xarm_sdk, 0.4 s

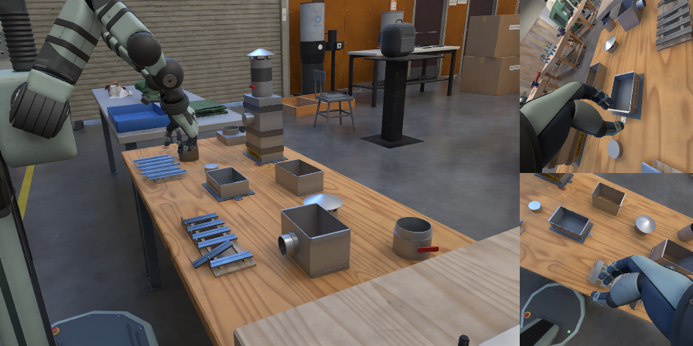R 355 -239 250, -40 48 -78, 84 -14 -52, 23, tips 13 21 105, 20 57 105, 5 57 105, -9 33 56. L 472 90 193, -1 0 -100, -74 68 1, 34, tips 13 -16 105, 20 -62 105, 5 -62 105, -9 -34 56. Base. Camera 134 -1211 521, 40 85 -34, 90 -44 -4
right.set_servo_cartesian([355.5, -239.4, 250.0, -146.3, -20.4, 67.5])
right.set_gripper_position(242)
right.move_thumb(12.7, 21.2, 104.9)
right.move_index(19.6, 56.9, 105.4)
right.move_middle(5.1, 56.7, 105.4)
right.move_ring(-8.7, 33.4, 55.6)
left.set_servo_cartesian([472.1, 90.1, 192.7, 179.5, -0.3, -132.6])
left.set_gripper_position(354)
left.move_thumb(12.8, -15.9, 104.8)
left.move_index(19.7, -61.9, 105.5)
left.move_middle(5.2, -62.1, 105.3)
left.move_ring(-8.7, -33.5, 55.5)
base.move(0.0, 0.0, 0.0)

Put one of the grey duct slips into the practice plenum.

right.set_servo_cartesian([377.7, -154.0, 218.6, -129.5, -23.7, 53.6])
right.set_gripper_position(193)
right.move_thumb(12.7, 23.4, 104.7)
right.move_index(19.6, 54.4, 105.4)
right.move_middle(5.1, 53.4, 104.9)
right.move_ring(-8.7, 33.4, 55.5)
left.set_servo_cartesian([469.8, 129.3, 147.7, 179.5, -0.3, -150.4])
left.set_gripper_position(339)
left.move_thumb(12.8, -16.5, 104.8)
left.move_index(19.7, -61.4, 105.4)
left.move_middle(5.2, -60.6, 104.8)
left.move_ring(-8.7, -33.1, 56.0)
base.move(0.0, 0.2, 0.0)
